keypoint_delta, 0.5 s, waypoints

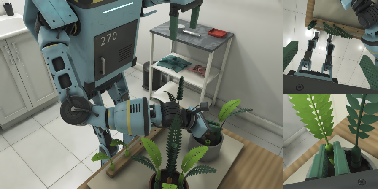R 278 603 570, 88 45 17, 19 0 -98, 12. L 134 277 686, 0 100 0, -65 0 -76, 110. Base. Camera 730, 0 62 79, 100 0 0

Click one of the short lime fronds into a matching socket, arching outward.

R502496500494509515499509485 L502498499500501500500501500 B500500500
